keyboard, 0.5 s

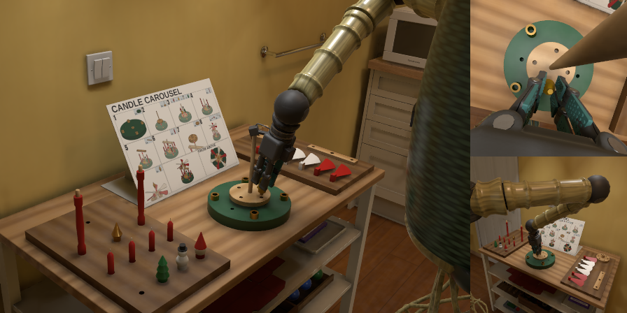R 116 641 1277, -21 96 17, 63 0 77, 19. Base. Camera 752, 2 41 91, 100 -6 0

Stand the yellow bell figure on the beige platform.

> a1 f4 s1 i2 l2 x19
